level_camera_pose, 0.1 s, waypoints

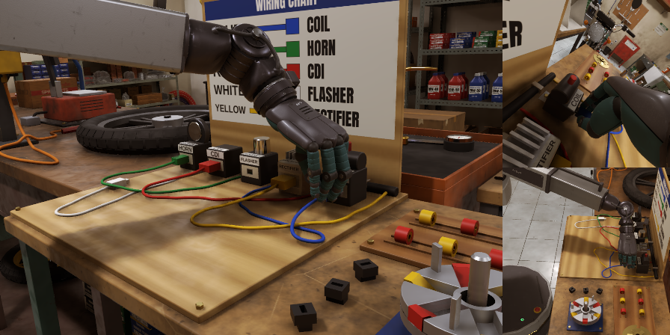R 101 205 631, 10 99 3, 74 -5 -67, 13, tips 15 35 122, 21 62 123, 4 63 124, -13 56 120, -28 57 108. Camera 237, -1 26 97, 100 5 0
R525551408510599503574495433013t500500500i500500500m500500500r500500500l500500500

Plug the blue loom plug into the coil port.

R526551408509600503574495433001t504529485i499481494m500489496r500499499
